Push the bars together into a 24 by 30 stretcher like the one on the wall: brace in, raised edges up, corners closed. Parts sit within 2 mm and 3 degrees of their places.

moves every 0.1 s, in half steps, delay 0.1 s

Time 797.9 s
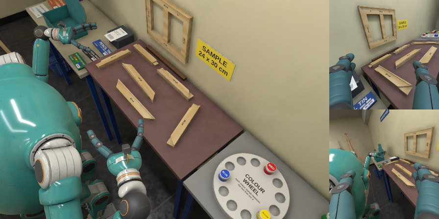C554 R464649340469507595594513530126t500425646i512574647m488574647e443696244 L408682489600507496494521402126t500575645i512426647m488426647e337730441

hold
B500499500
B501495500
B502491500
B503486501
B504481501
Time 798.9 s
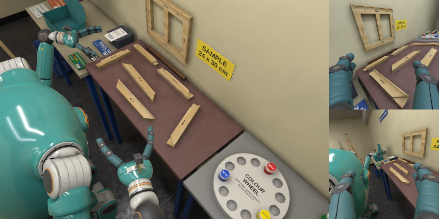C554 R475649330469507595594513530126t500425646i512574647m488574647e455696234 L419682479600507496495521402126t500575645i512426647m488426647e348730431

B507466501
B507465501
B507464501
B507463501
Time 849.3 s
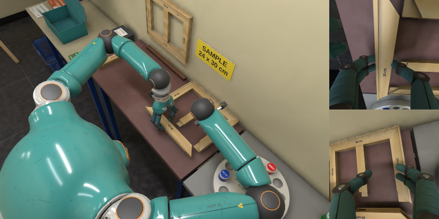C554 R543696377525588539555520419053t500464645i512534646m488534646e560651288 L500709380508599486579502562029t500523644i512477646m488477646e443652442

hold
hold
hold
L504506505
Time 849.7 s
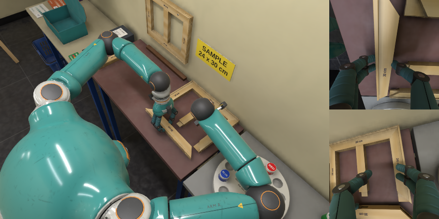C554 R543696377525588539555520419053t500464645i512534646m488534646e560651288 L499709380508599486579502562029t500523644i512477646m488477646e443652442

L506512509498500499500
L505514508
L503512507
L504508505
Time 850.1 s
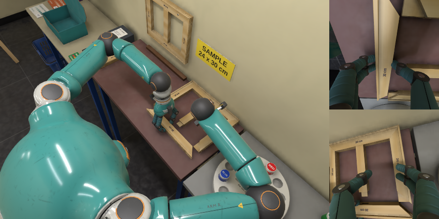C554 R543696377525588539555520419053t500464645i512534646m488534646e560651288 L501712382509599485579502562029t500523644i512477646m488477646e442654442

hold
hold
hold
R500500500 L505504503
L509504505501498498500
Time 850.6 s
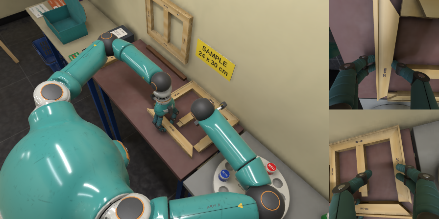C554 R543696377525588539555520419053t500464645i512534646m488534646e560651288 L501712382509599485579502562029t500523644i512477646m488477646e442654442

L507504507
L507504507
L507504507
hold
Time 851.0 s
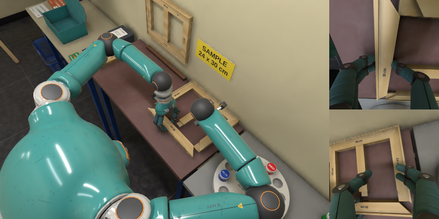C554 R543696377525588539555520419053t500464645i512534646m488534646e560651287 L502712383509598485578502562029t500523644i512476646m488476646e442654442

hold
L502504504t500476490i500521492m500522492
Rt500504500i500497500m500497500 L501502503t500492497i500508498m500508498
Rt500502500i500499500m500499500 Lt500501500i500499500m500499500
Rt500505500i500496500m500496500 L502502501t500502500i500498500m500498500
Rt500499500i500501500m500500501 L500500500t500503500i500497500m500497500
